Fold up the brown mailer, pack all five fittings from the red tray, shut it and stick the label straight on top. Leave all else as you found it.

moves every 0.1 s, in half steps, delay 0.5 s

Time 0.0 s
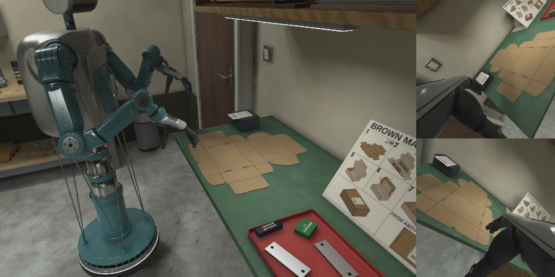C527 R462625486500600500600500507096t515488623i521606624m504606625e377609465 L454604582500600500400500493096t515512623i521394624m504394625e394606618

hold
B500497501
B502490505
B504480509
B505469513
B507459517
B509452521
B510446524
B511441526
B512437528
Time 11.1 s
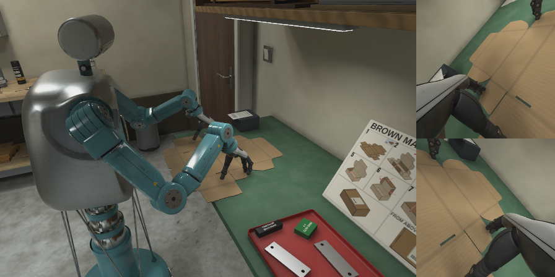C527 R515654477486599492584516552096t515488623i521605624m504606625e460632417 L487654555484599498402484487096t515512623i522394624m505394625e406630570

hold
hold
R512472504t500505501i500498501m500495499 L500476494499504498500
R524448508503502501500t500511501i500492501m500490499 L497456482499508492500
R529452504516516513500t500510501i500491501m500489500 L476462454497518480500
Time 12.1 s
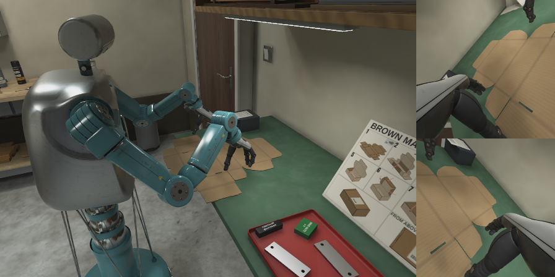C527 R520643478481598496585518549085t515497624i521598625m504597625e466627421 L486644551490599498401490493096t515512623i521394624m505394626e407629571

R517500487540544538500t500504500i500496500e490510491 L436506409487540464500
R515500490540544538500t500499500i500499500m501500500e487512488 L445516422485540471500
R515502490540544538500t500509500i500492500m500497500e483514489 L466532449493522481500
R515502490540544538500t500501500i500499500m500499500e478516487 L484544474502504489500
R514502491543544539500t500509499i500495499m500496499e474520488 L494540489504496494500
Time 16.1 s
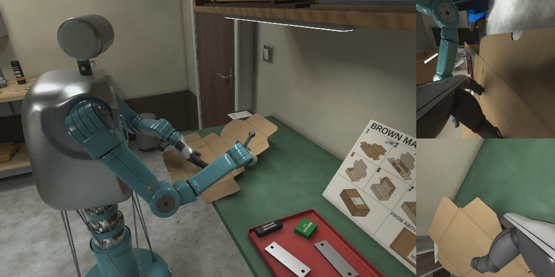C527 R526639500483505598561579506051t515514624i521580625m504580625e455635419 L483656505573564522469503595096t512514622i516395624m504394626e395635570

R493496494504486494500t500494500i501504500m500506500 Li507499500
R479494484516462485500t500488500i501512500m500511500 Lt507496501i508500500
R472488476521454481500t500484500i500518500m500515501 Lt506497502i508502501
R470478477519468482500t500483500i500521498m500517500 Lt506497502i508503501
R470474482513480484500t500483497i499521494m500520498 Li508505502
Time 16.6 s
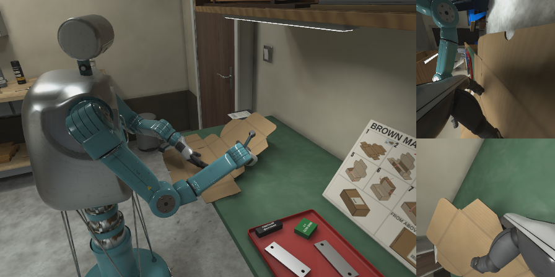C527 R526639500483505598561579507051t515514624i521580625m504580625e455635419 L483657505573564522469503595096t512514622i517395624m504394626e395635570

R466478483512486481500t500483494i499522490m500523493 Li508506502
R465482481511486479500t500484492i499523486m500519491 L496514501t504496501i508508502
R464486479511486479500t499484491i500523482m500514491 Li507509502
R464490479509484477500t499483487i500521477m500513488 Li507510503
R464492479509484477500t499487489i500513482 Li506511503
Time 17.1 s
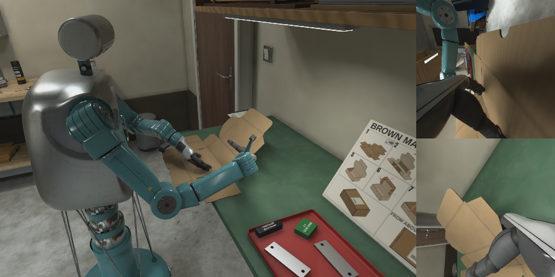C527 R519635495457495590565567535096t515492624i522610623m504603625e456634416 L484657505573564522469503595096t516513623i520395624m505394626e395635570

R465494481509484477500t501493493i500507486 Li506512503
R465496481507484478500i501500494 Lt503496502i505513503
R466500479507484478500t501499499i501498499 Li505514503
R466502479507482478500i501497503m500498501 Lt502496501
R465506481504480481500i501496506m499497502
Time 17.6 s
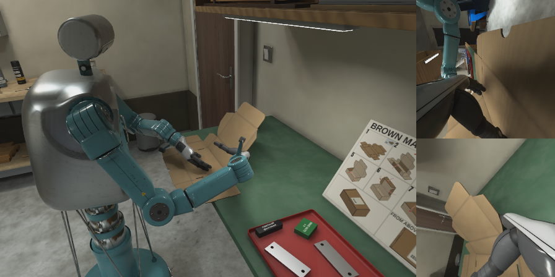C527 R509632490445497583571550549096t514466609i521641598m504629610e452637411 L484656505574564522469504595096t516512623i521397625m505394626e395635570

R466508485501482485500i500495507m499496502 Lt502497501
R467510487499482487500i500495508m498495503
R467512487498482488500i500493509 Lt502498501
R470514488494482489500i500492509m498494503
R472516489495482491500i500492507m498494503 Lt502499500
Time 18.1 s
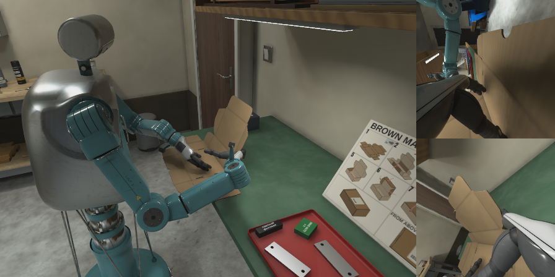C527 R500632484433504574571532563096t515464606i522640594m505633606e449638408 L484656504574564522469504595096t516511623i521398625m505394626e395635570

R474518488495482491500
R476520488493480492500i499500500
R478518487493480492500
R479518489493482492500i500502499m497496503 Lt501499500
R482516492493488494500 Lt501500500
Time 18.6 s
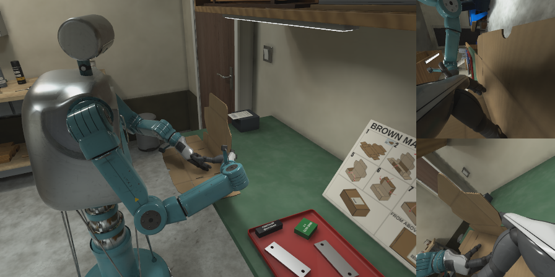C527 R493634480425513564565525571096t515464606i522630606m505632607e448638405 L483656504574564521469504595096t516511624i521398625m505394626e395635570

R490510495
R501498502500500504500m497498501 Lt502499500
R511486507503502514500
R526474512507506525500m498500500 Lt502498500
R540466515510506533500m499500500
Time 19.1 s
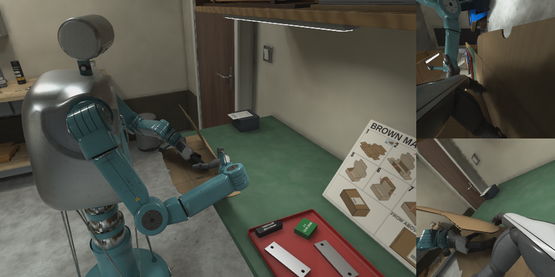C527 R487639476417523551556523580096t515464606i521629607m505629609e449637403 L483656504574564521469504595096t516511623i521398625m505394626e395635570

R549466518509506535500 Lt502497500
R555470520505506536500m501500500 Lt502497500
R562480522501508542500
R571488524498508550500
R571496524496506553500m501500500
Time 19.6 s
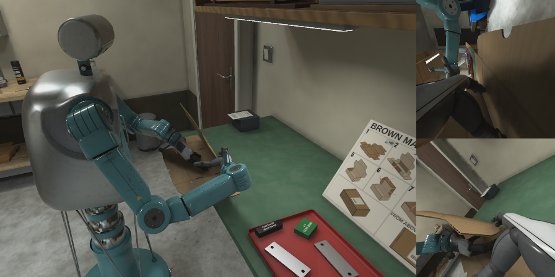C527 R489635477416512553554527580096t515464606i521630607m502629609e450636404 L483656504574564521469504595096t515511623i521398625m505394626e395635570

R569504523497506548500
R558510500496504536500m501501500
R546508459 Li504512502
R538504426498502505500
R537502411499502503500 Lt503500500
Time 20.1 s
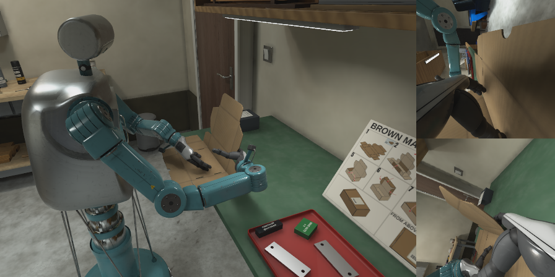C527 R505628483421479558545545577096t515464606i521630607m503630609e462630414 L483656504574564522469504595096t515508622i521399625m505394626e395635570

R533502419499502503500
R526500434496506501500
R516500458496506500500
R506500481
R503500497
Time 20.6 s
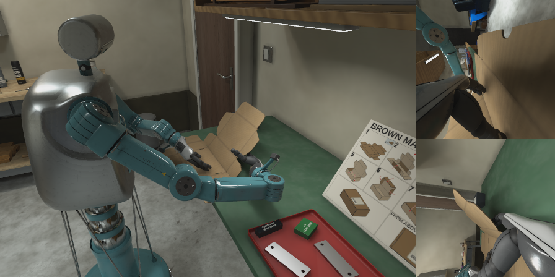C527 R519629475429464560536555576096t515464606i521630607m504631609e473619418 L483656504574564521469504595096t515508622i521399625m505394626e395635570

hold
hold
R486500490502504493500t500502503i500497503m500496503 L497508510501498515500
R471500481503508484500t500508507i500491507m500490507 L497498510500500522500
R462500472505510479500t500512509i500487510m500487510 L497490508498500524500t503500500
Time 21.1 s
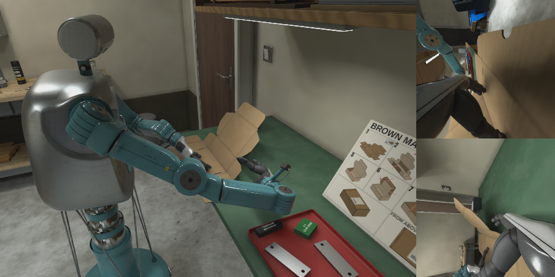C527 R523629462431464563538556573096t515464606i521630607m504631609e479611413 L483656504574564521469504595096t515508622i521399625m505394626e395635570

R445498463509512473500t500511508i500487509m500488509 L500490506494500534500t499502501i504508502
R424502452510516464500t500508505i500488508m500488508 L505492507487498545500t498503501
R406512450512520457500t500505503i500488507m500487507 L508494503485498555500t497503501
R396528458512520453500t500504502i500489506m500488504 L510496503484500560500i501502500
R390542469515520454500t500504502i500488504m500488502 L510498503485500557500i499499500
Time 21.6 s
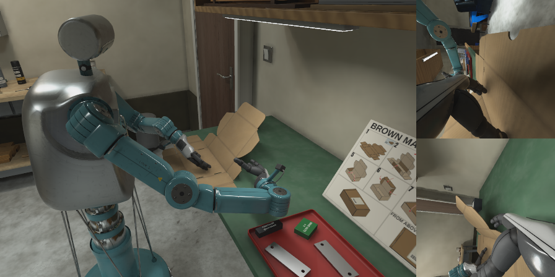C527 R520629460431469565545552572096t515468611i521624612m504624614e472619409 L483656505568570520469503595094t518508622i522404626m505394626e397634571

R389552478513518455500t500506504i500490502m500494501 L508502503484498549500i498498500
R390556482513518456500t500508504m500494500 L504510500488498537500i497493499
R391556484512518457500t500509504m500497500 L504524500491500523500i497488498
R391556484512518457500t500512503 L503526501496500512500i498487497
R391558484511518455500t500510503i500493501m500497500e381492507 Li498489496
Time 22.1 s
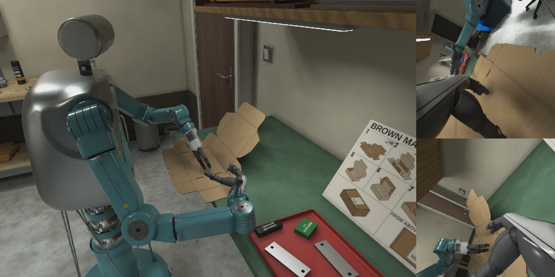C527 R498633449434487574570525567096t515481619i521605624m504604625e444636394 L483655506532594510468500595095t515512623i525410628m505394626e411626572

R403568487510516460500t500504500i500500499m500499500e404482489 Li499492497m500499500
R422580493510514464500t500507501i500496500m500497500e439482487 L498518501t501500500i500496498
R449584517508510476500t500520501i499490501m500494500e477490491 Li500501500
R474576550t500499500i500501500m500501500e505502507 Li501502501
R483554579t500494498i500506499e508508514 Li500502501m499498501
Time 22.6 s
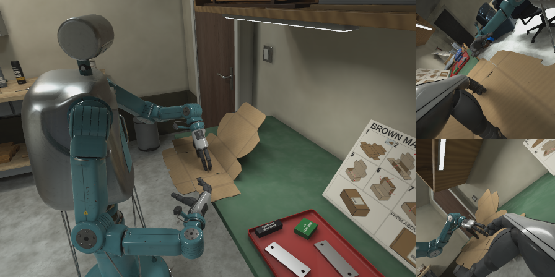C527 R470648445447503585584487553088t515494625i521597626m504597625e409643396 L484657506509600501467502594096t515512623i521397625m504394625e417623569

R476524601e495502508
R469506599m500502500e490496495
R472500583t500498500e490496495 Lt502499500
R480492555498500501500e487496499
R488476524496500501500
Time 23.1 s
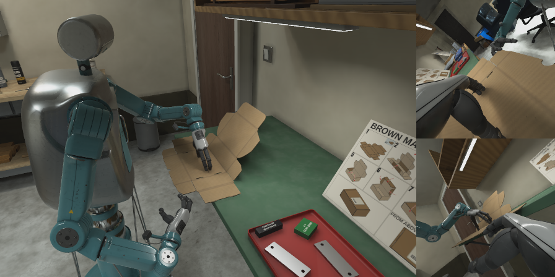C527 R455667451456508590583466543073t515504626i521590626m504594625e395640395 L484657506509600501467502594096t514513623i521393624m504394625e417623569

R493468505497500503500 Lt502498500m500497501
R497464499495500504500
R502462499495500504500i502501501 Lt502497501
R504462500497500503500 Lt501495502i500502501m500501501
R508462503497502503500 Lt501487504i500507502m500505501
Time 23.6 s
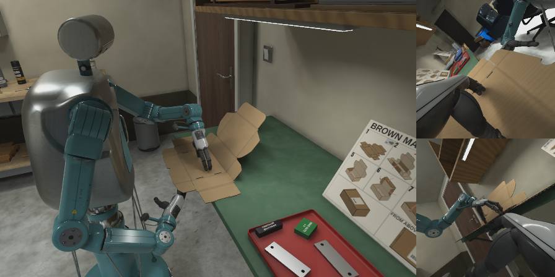C527 R448668471456509589583466544085t515497625i521596625m504597625e393640396 L484657506509600500467503594096t515513622i521394624m504394625e417623569

R513464506494502502500i503501500 Lt501478504i500513503m500508501
R517466506494500502500i504502500 Lt501477505i500513503
R520468507497500503500i503502499 Lt501483504i500507502m500505501
R523470509496500501500m503502500 Lt501491503i500503501m500502501
R526472512496500501500i499500500 Lt501496501i501501500m500500501
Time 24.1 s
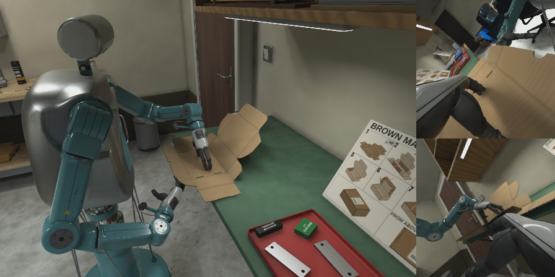C527 R448658471456510589585473545084t515497625i519596626m504597625e389636391 L484656506509600501467502594096t515513622i521396625m504395625e417623569

R530476512496500501500i498499500m503504499 Lt502498501i501499500
R533480513494500502500m504505499 Lt502500500i501498500m501499500
R532484511492500501500m503505499 Lt502502499
R532490511491500499500m503505499 Lt502503499i500498499
R530494510489500500500 Lm501499500
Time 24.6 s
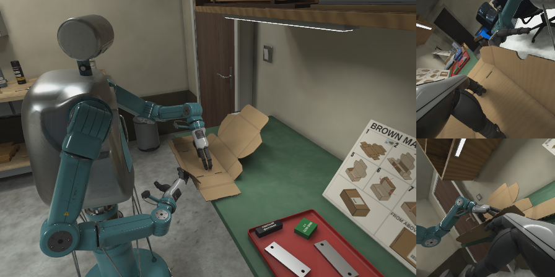C527 R452652472456512589587479545084t515497625i523598625m502594626e391635387 L484656505509600502467501594094t513507625i520399626m504397625e418622569

R530494510485500501500m500505499 Lt502503500i501497499
R532498511485500499500 Li501496499
R534502511484502497500m499506499e548494480 Lm502499501
R532504511482502498500m499507499 Lt502503499
R532506511483502500500m498509499
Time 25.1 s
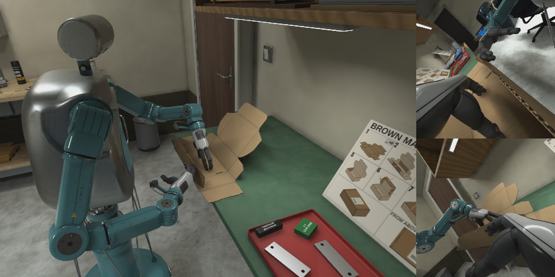C527 R459647475456516588587484546084t515497625i521596626m506595625e399636384 L484656506510600501467502594096t513508624i520399626m503395625e418623569

R526508507487500501500
Rm498507499
hold
hold
Rm499505499
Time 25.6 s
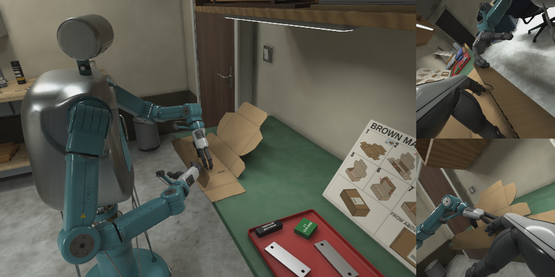C527 R465647478458529586588490546084t515497625i521596626m506596625e410634379 L484657506509600501467502594096t512511623i521396625m503394625e417623569

R499502496504500500500t500504500i500496500m499496500
R493500494511500500500m499495500
R485502493517500500500t500504500i500496500m500495500
R480504493520498501500t500504500i500496500m500495500
R476510492520498501500i500496500m500495500
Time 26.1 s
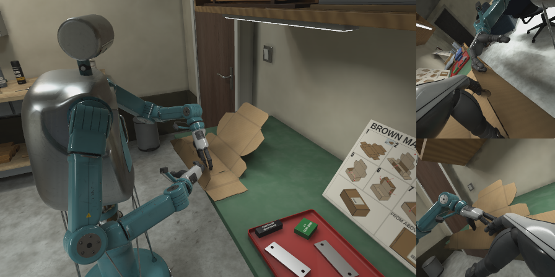C527 R466647478457531585588491547085t515497625i521596626m505598625e412634378 L484657506509600501467502594096t512511623i521395625m503394625e417623569

R475514490519498499500t500503500i500496500m499495500
R473518491514498497500t500503500i500496500m499495500
R472520489509498495500t500503500i500495500m500495500
R476524492507498495500t500503500i500495500m500495500
R482526492505498496500t500504500i500495500m500495500
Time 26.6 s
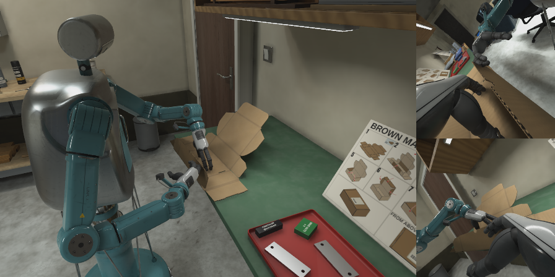C527 R462646476457518588587484546072t516503625i521590626m505590625e403636383 L484657506509600501467502594096t512511623i521395625m503394625e417623569

R495516481503498497500i500495500m500495500
R505508464t500504500i500495500m500495500
R512502448t500504500i500495500m500495500
R519502437498500501500t500504500i500495500m500495500
R528502434491504504500t500504500i500495500m500495500
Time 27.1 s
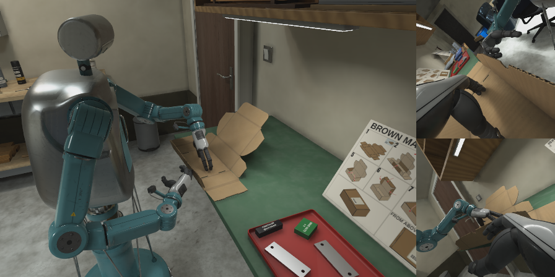C527 R456650474456512589586477545061t516507625i521583625m504582625e396637387 L484657506509600501467502594096t512511623i521395625m503394625e417623569

R535504435482510505500t500504500i500495500m500495500
R539504451472514506500t500505500i500495500m500495500
R539506468465516509500t500505500i500495500m500495500e516460440
R538506477465516509500t500505500i500494500m500495500
R532504483471516507500t500506500i500494500m500495500
